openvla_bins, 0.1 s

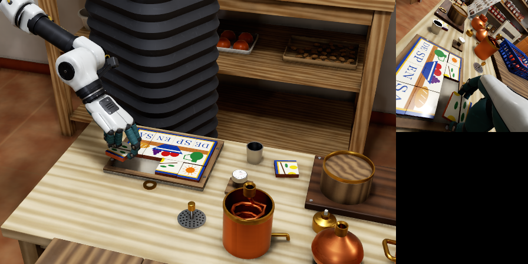R -184 38 1311, 1 83 56, 82 31 -48, 51, tips 15 13 124, 24 79 125, 7 79 125, -10 42 56, -22 42 51. Base. Camera 1579, 0 -83 -56

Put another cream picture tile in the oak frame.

134 129 128 128 117 121 95 128 128 128 128 128 128 128 128 128 128 128 128 128 128 128 128 128 128
